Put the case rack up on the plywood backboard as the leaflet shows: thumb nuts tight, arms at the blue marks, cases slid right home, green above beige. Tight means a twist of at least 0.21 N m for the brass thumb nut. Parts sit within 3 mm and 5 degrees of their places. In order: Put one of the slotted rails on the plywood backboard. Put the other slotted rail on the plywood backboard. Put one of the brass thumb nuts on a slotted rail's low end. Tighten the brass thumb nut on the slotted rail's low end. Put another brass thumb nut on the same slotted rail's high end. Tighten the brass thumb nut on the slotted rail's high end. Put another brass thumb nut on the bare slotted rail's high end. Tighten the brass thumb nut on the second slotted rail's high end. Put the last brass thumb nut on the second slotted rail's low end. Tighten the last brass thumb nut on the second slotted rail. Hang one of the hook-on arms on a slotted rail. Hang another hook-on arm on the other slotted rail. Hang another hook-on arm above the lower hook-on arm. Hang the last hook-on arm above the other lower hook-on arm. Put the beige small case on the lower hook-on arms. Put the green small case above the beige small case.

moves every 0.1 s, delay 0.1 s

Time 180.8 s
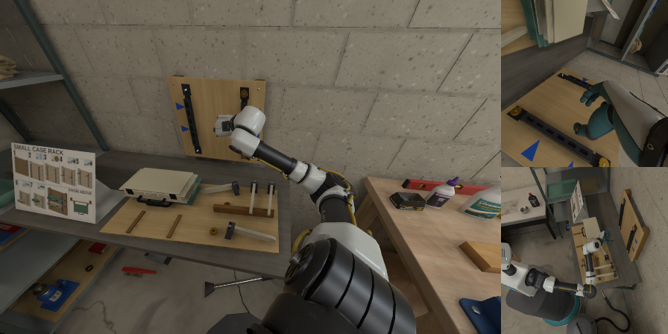C537 R478574409509546588401514502044t515517624i524576625m506576625r490540565l479539559e559583334 E449536

R485542456477491494500
R486543456476490494500
R487542457476490494500
R489542457477490495500
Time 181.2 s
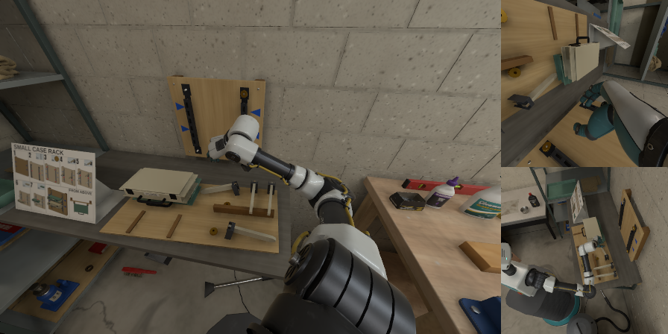C537 R473593390504571570404521484044t515517624i524576625m506576625r490540566l479539559e558586333 E449536

R489542456477490496500
R490542455476490496500
R490542455476490496500
R491542455476490497500
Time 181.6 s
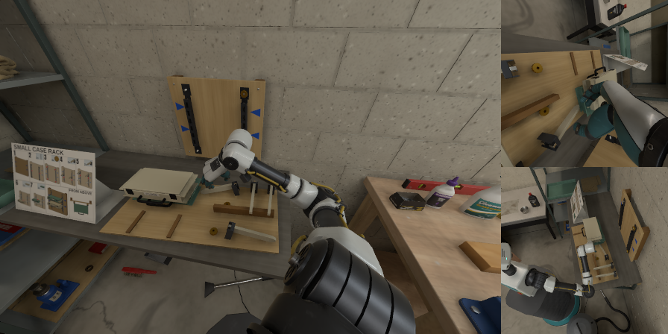C537 R468611372501590544408518464044t515517624i524576625m506576625r490540566l479539559e554593331 E449536

R492542455476490497500
R493539458478490498500
R494534462480492499500
R496527470484494499500
